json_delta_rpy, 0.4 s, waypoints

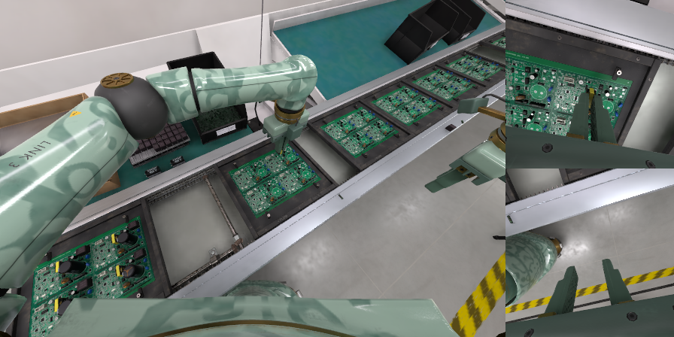R 385 -404 173, 1 0 -100, 47 -88 0, 34. L 543 -83 99, 0 0 -100, 53 -85 0, 5. Base. Head 0 57. Camera 213 0 493, 54 0 -84, 0 -100 0

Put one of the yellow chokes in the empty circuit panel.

{"right": {"position": {"x": -0.1, "y": 0.2, "z": 0.1}}, "left": {"position": {"x": -3.1, "y": -5.7, "z": -16.7}, "rotation": {"roll": -0.4, "pitch": 0.1, "yaw": -0.9}, "grip": 0.00}}
